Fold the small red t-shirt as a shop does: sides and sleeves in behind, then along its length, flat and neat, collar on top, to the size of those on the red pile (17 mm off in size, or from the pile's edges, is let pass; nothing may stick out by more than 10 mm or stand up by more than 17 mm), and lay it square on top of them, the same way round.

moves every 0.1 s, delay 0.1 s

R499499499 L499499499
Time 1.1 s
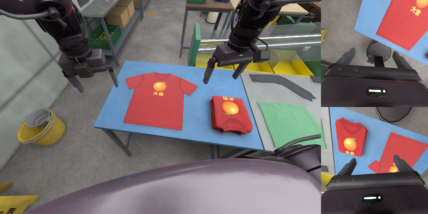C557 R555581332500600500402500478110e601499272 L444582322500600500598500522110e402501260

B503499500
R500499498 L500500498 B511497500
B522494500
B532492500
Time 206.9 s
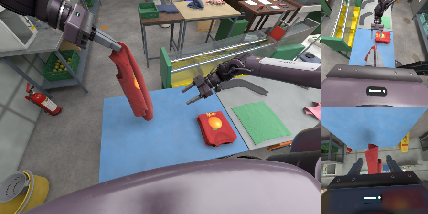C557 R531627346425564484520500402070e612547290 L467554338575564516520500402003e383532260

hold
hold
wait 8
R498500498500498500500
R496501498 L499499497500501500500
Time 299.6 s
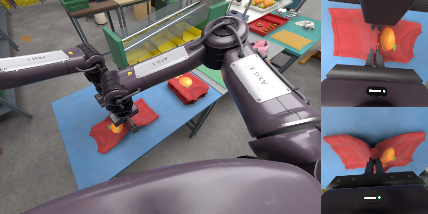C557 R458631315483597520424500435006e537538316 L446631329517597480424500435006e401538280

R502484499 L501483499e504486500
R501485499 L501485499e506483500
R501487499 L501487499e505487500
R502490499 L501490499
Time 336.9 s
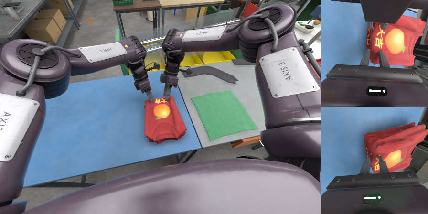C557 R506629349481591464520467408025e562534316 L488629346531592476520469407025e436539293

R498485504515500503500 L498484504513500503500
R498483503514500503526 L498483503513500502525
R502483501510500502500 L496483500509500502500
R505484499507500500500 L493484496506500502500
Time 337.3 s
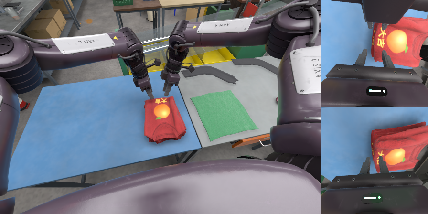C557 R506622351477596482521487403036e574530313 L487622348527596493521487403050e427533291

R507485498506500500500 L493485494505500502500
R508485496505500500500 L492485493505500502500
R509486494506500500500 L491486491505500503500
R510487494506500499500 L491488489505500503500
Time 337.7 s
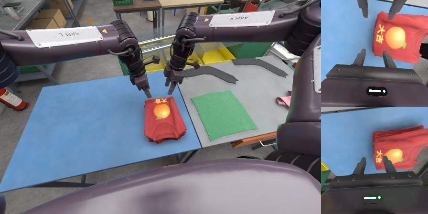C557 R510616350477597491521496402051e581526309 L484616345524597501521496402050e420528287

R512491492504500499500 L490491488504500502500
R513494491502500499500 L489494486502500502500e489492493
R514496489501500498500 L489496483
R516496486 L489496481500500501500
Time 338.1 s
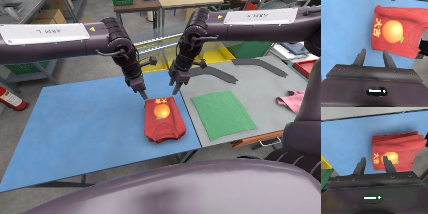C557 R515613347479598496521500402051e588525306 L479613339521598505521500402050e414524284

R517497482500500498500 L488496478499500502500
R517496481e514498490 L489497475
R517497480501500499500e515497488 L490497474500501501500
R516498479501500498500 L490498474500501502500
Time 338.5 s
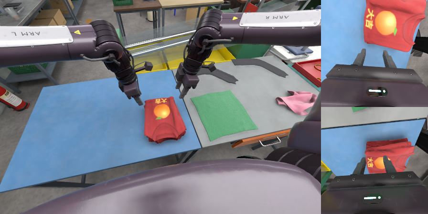C557 R523612339481598496521500402051e596524300 L475612329519598504521500402050e407522279

R514499480 L492499476
R513499482500500498500 L494500477499500501500
R512501483 L495501478499500501500
R510504482 L496503480500500501500
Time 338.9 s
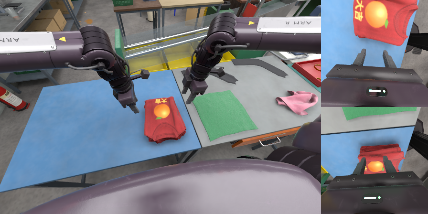C557 R530612332483599497521500402051e603526295 L472612320517599504520500402050e402522276

R509505482500500499500 L497505480500500501500e496499496
R509506484500500498500 L497507481499500501500
R508507485 L497508483499500501500
R506508486500500499500 L498508483500500501500
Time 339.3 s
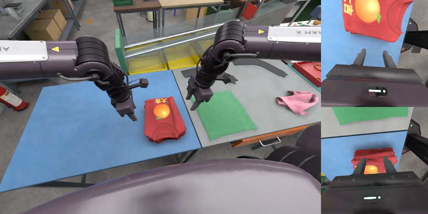C557 R534615325485599497521500402051e607528292 L471615312515599503520500402050e399522274

R505507487500500499500 L499507485500500501500
R505506488 L499506487
R503503492 L499504491
hold
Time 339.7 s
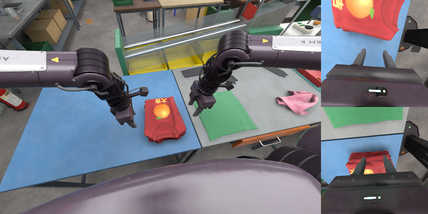C557 R536618320486599497521500402051e609531290 L471618307514599503521500402050e398524274

hold
hold
R499500499
R499500498500500499484 L500500499500500501485
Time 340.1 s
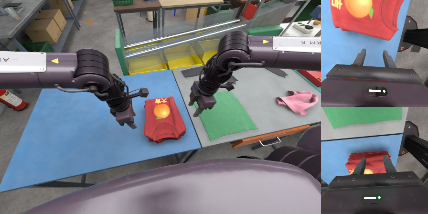C557 R536618320486599497521500402051e610531290 L471618307514599503521500402050e398524274

R499502497 L500503498
R498505497501500499500 L500507498
R497509496501500499500 L500511497500500501500
R496510495500500498500e493497508 L501513497500500502500
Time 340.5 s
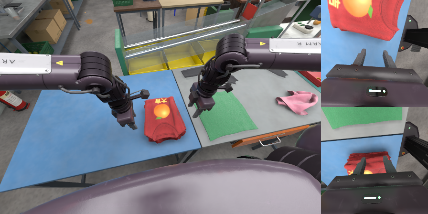C557 R535621320487599498521500402042e608531292 L471621306512599503520500402038e399525276

R496512494500500497500e491495510 L501515497500500502500
R495513494501500497500 L501516496499500503500
R495512494501500497500 L502516497499500503500
R495511494501500497500 L503515497500500503500
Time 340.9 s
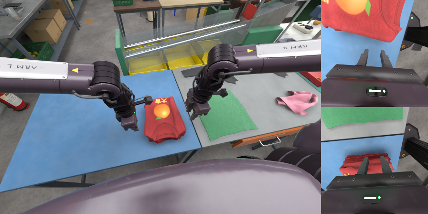C557 R533626318492600498521500402035e604530296 L472628305508600501520500402035e404528280

R494511494501500497500 L503513497500500503500
R494509494501500497500 L503511497500500503500e512501508
R494507495 L503509498500500503500
R494506496501500498500 L503506498499500502500
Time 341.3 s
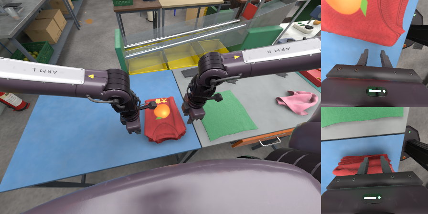C557 R531631315496600499520500402035e599530300 L474634305504600501520500402035e409529284

R495504496501500497500 L502505498499500502500
R496502497 L502503499500500502500
R496501498500500498500 L502502499500500502500
R497501498
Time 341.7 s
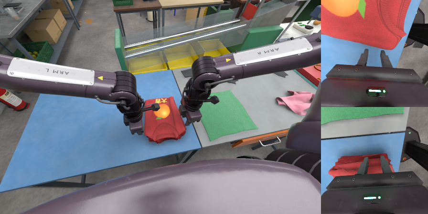C557 R529633315499600500520500402035e594530303 L475636305500600500520500402035e413530286

L501500499
L502500499
L503500499
L503499500
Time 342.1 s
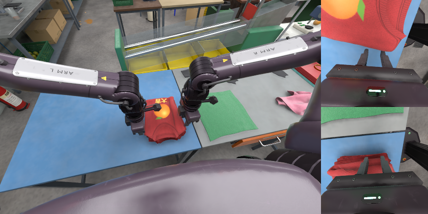C557 R529633314500600500520500402035e594530304 L476636305500600500520500402035e414530286

L504499500
L504499500
L504499500
L505500500
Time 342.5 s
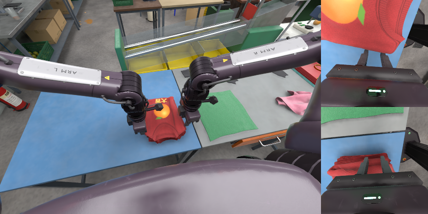C557 R529633314500600500520500402035e594530304 L478636305500600500520500402035e415531287

L505500499
L505499500
L505499500
L505499500
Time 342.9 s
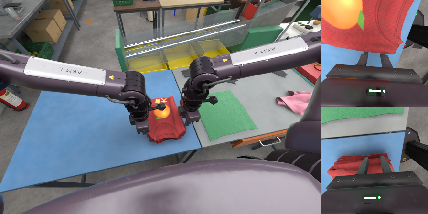C557 R529633314500600500520500402035e594530304 L480636306500600500520500402035e418531288

L504499500
L504500500
L504500500
L503499500
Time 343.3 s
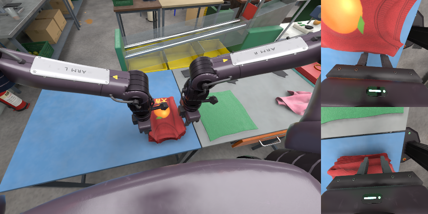C557 R529633314500600500520500402035e594530304 L483636306500600500520500402035e419532289

L502499499
L502500499
hold
hold
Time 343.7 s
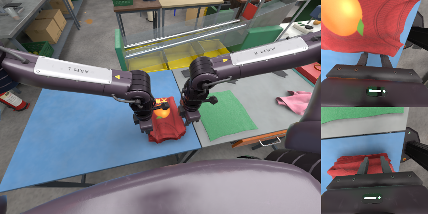C557 R529633314500600500520500402035e594530304 L484636306500600500520500402035e420532289

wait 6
L498499499
R500499499 L497499498
R501499499 L496499498
R501498499 L495500498
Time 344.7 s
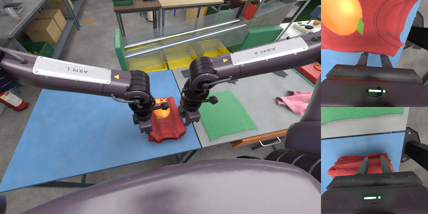C557 R529633315500600500520500402035e594530304 L483636306500600500520500402035e419532289

L494500498
R500499499 L493499498
R501499499 L493499498
R501498499 L493500497
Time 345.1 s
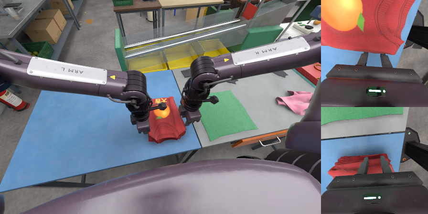C557 R530632315500600500520500402035e595530303 L480636306500600500520500402035e417531288

R501498499 L494500497
R501498499 L494499498
R501499499 L494499498
R501499499 L494499498
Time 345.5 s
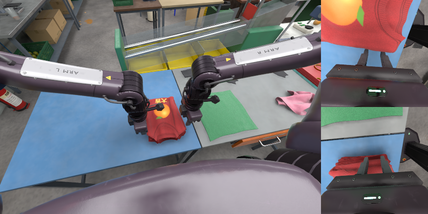C557 R530632315500600500520500402035e595530303 L478636305500600500520500402035e415531287

L495499498
R500498500 L496499498
R500495501 L496496500
R500492501500500501500 L495492501501500499500e493492495
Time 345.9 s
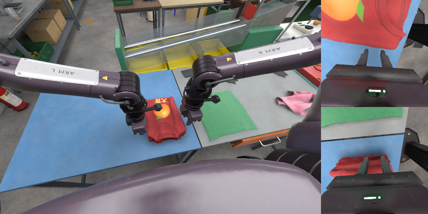C557 R531631315500600500520500402035e596529302 L476635305500600500520500402035e413531286

R500489502500500502500 L494488502501500498500
R501487503500500502500 L494486503500500497500
R500486505500500502500 L495485504500500497500
R499486506499500503500e504494494 L495484505501500497500
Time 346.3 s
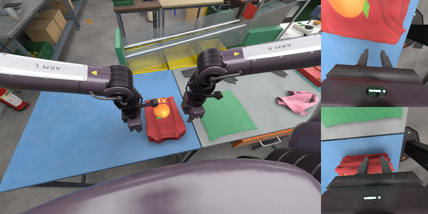C557 R531626317496600500520500402035e599528299 L474629307504600501520500402035e408527283

R498486507499500503500 L497483506
R497485507500500502500 L498482506500500498500
R497486507500500502500 L499482506500500498500
R496486508 L499483506501499498500
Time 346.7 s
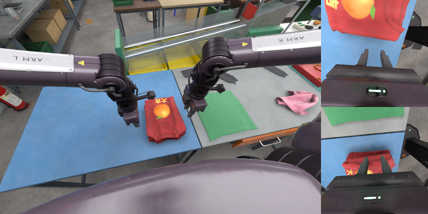C557 R530620321492600498520500402035e601526297 L473622310507600501520500402035e405524280

R496487508500500501500 L499485506
R496489507500500501500 L499486506500500498500
R496491506500500501500 L500487505
R496493504500500501500 L501490504
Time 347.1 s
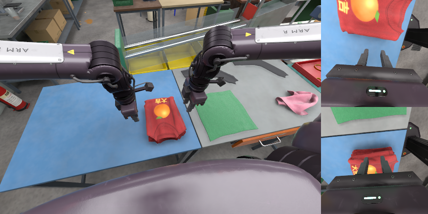C557 R529615324491600498520500402035e600525297 L473615313510600502521500402035e404522278

R498496502500500501500 L501494501
L500498499501500499500
hold
R499499498 L499500499500500500500
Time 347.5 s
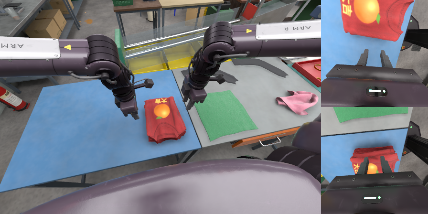C557 R528614325490599498520500402035e600525297 L473614314511599502521500402035e404522277

hold
hold
R494501507500500499490 L498500498501500498540
R489503514 L496500498501500496540
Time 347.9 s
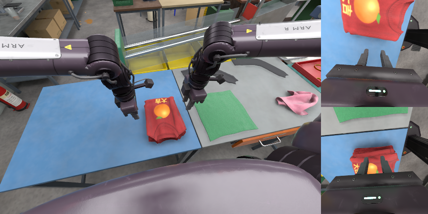C557 R527615327490599498520500402035e598524298 L473614314511599503521500402035e403522277

R485504518500500498500 L493500499501500495540e487502492
R484505520501500497500 L493500498501500494540
R485507520 L493500497502500493540
R486508519501500498500 L492500497502500492540
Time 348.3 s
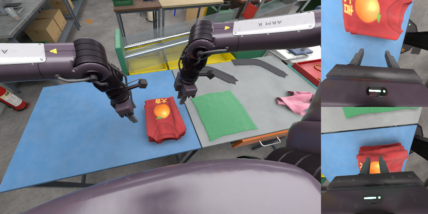C557 R521618335493600498521500402025e589524305 L470615313520598504521500402075e396524272

R487509516501500497500 L492501498502500491535
R488511514501500497500e474501512 L491502498502500490500
R490512511501500497500e477502510 L490502497502500489500
R492512508501500498500e481504509 L490501497503500488500
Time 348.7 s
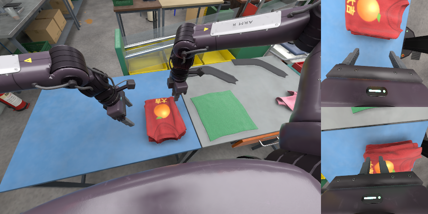C557 R516622342498600499521499402025e579524310 L467615313535593507521500402104e385530263

R494511506501500498500 L490502497503500488500
R497511504 L490502498503500488500
R499515501 L491503497502500487500
R500519499 L492504498503500487500
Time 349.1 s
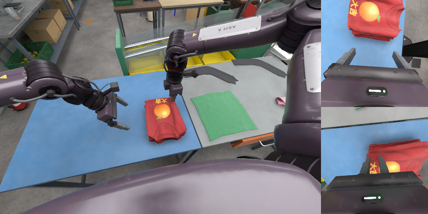C557 R514629345500600500521500402025e574527313 L462617312552585511521500402110e376537251

R500518499 L492504498503500487500
R501515499 L492504498503500487500
R501511499 L493504498503500487500
R501508499 L493505498503500487500
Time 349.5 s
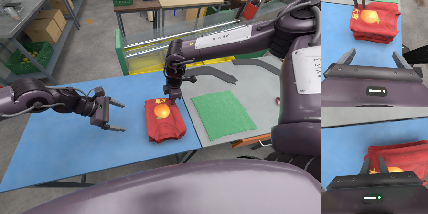C557 R514635345500600500521500402025e573531314 L459619312568572515521500402110e372544240

R501507499 L494505498502500488500
R501507499 L495505499502500489500
R501508499 L495505500502500489500
R501507499 L496505499502500489500
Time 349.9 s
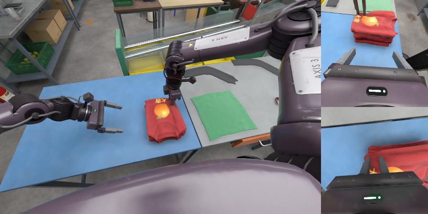C557 R514636346500600500521500402025e573531315 L456622312580558517521500402110e370549236

R501500499 L497504499502500490500
R502492498 L498504500502500492500
R502484496 L498503499502500493500
R503478491e505486494 L498502498501500494500
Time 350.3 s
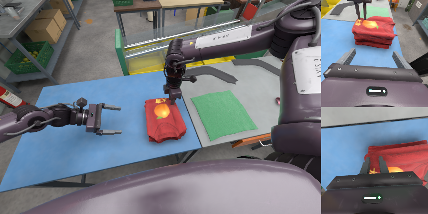C557 R514632344500600500521500402025e574529313 L454624311587546518521500402110e370552232

R505480481 L499501497501500495500e500502503
R507487472 L500501498501500496500
R508497468
R508504469
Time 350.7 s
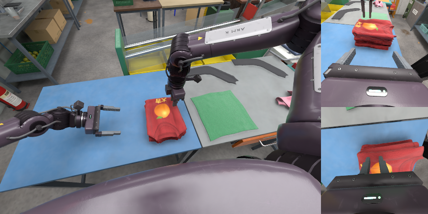C557 R517626334500600500521500402025e580525310 L453624311589541519520500402110e370553233

R506511479 L501500499
R503516491
R501517497
R500515499
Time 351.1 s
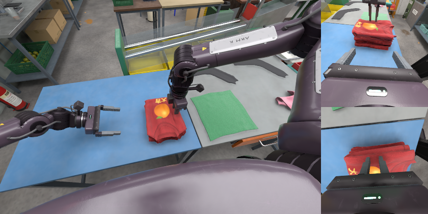C557 R518633328500600500521500402025e582529311 L453624311589541519520500402110e370553233

R501511499
R502508499
R502507499
R502507499
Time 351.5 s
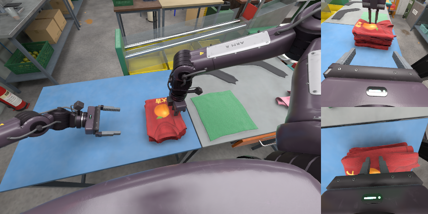C557 R518635329499600500521500402025e581530312 L453624311589541519520500402110e370553233

R502508499
R502507499
R502500499e497496500
R502492498
R503484495
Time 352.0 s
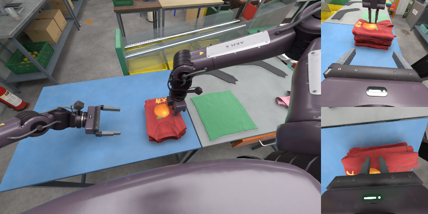C557 R518634329500600500521500402025e581528311 L453624311589541519520500402110e370553233

R503479491
R505481482
R507488473
R509497468
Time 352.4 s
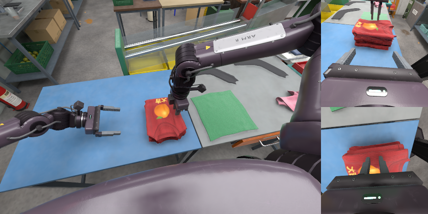C557 R519627323500600500521500402025e586526308 L454624311589541519520500402110e370553233

R508504469
R506511479e500504501
R503516490
R501517497
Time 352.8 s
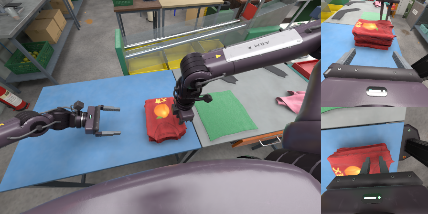C557 R522630312500600500521500402025e588528308 L453624311589541519520500402110e370553233

R501515499
R501511499
R501508499
R501507499
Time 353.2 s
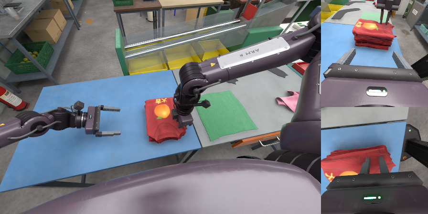C557 R522635312500600500521500402025e587530309 L453624311589541519520500402110e370553233

R501507499
R501508499
hold
R501508499500500500500
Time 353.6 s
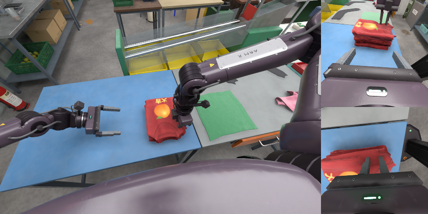C557 R522636312500600500521500402025e587531310 L453625311589541519520500402110e370553234

hold
hold
hold
hold
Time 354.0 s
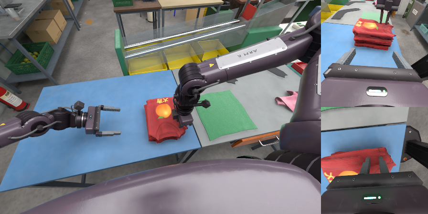C556 R522636313501600501521500402025e586530310 L453624311589541519520500402110e369553234

hold
L500499501
L501500501
hold
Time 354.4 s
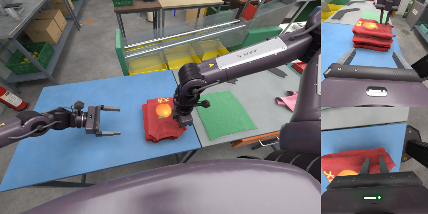C556 R522636313501600501520501402025e586530310 L453624312589541519520500402110e370553234

hold
hold
R499499498
R499491498
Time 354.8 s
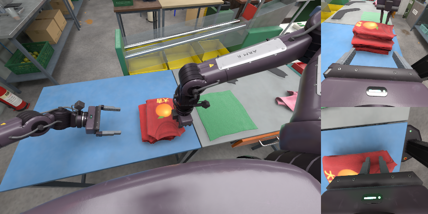C557 R522636312500600500520500402025e587530309 L453625311589541519520500402110e370553234

R500485498
R500479499500500501500
R503476501500500502500e511488490
R505476503499500503500e516489487 L501499499
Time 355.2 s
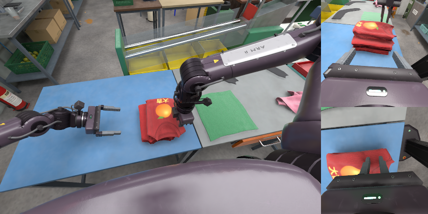C557 R522629312499600500521500402025e590527306 L454624311589541519520500402110e370553233

R507477506499500504500
R508478509499500504535
R509480511499500503500
R508483512499500502500
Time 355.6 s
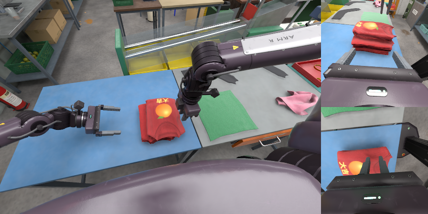C557 R525619315494600499521500402025e598525299 L453624311589541519520500402110e370553233

R507486515500500502500
R506489516500500502500
R505491515
R504493513500500501500
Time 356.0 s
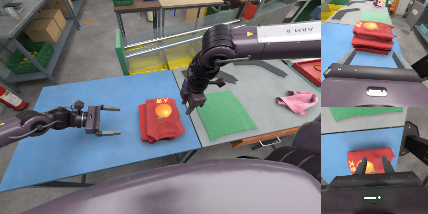C557 R528613322491600498521500402059e601524297 L453624311589541519520500402110e370553233

R502497508
R501499502
hold
hold
